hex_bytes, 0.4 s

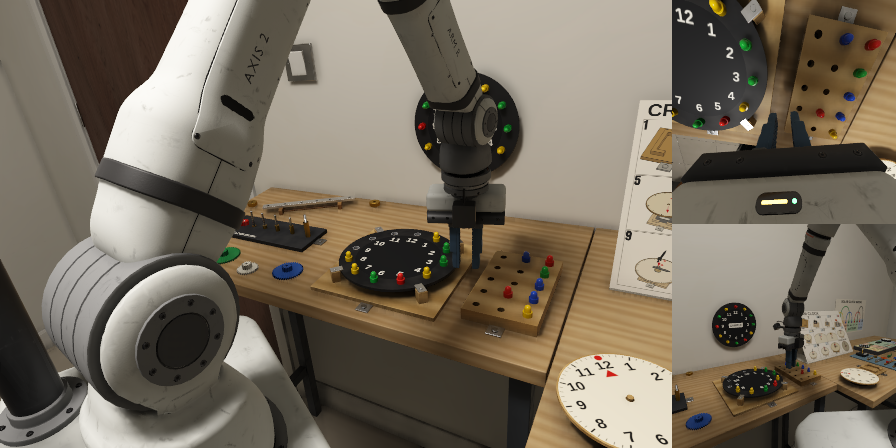R 156 400 654, -1 100 0, 95 1 -31, 19. Base. Camera 475, -6 43 90, 99 13 0

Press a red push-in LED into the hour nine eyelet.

75AA978B67FE8137FFD4D800800800
